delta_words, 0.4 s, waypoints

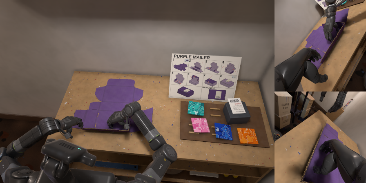R -180 1224 720, 0 100 1, -99 0 14, 61, tips 15 9 124, 21 84 125, 4 84 125, -13 86 122, -28 88 109. L -399 1122 640, 0 100 0, -54 1 -84, 62, tips 15 -8 124, 21 -85 125, 4 -85 125, -13 -86 121, -27 -88 109. Base. Camera 1241, -4 77 63, 100 5 0

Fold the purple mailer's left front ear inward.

R right 1 down 8 near 1 tipaway 0 open 2t500500500i500502500m500502500r500500500 L left 4 near 3 ccw 2 close 1t500500500i501501501m500500500r500500500l499500500 B500500500
